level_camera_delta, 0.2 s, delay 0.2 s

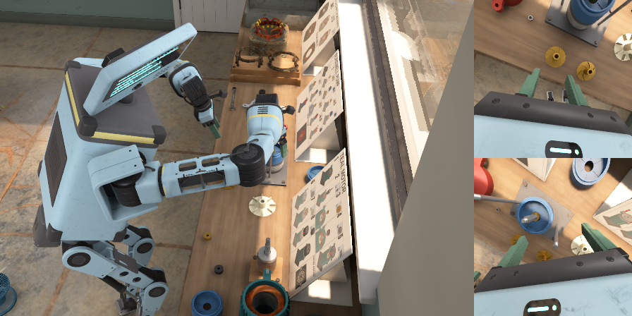R 127 1194 1343, 14 98 14, 63 1 -78, 107. L -77 1210 1448, 36 93 3, 7 0 -100, 50. Base. Camera 1360, 0 68 73, 100 0 0

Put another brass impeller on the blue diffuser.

R485442418503509495500 L527545412500523498500 B500500500
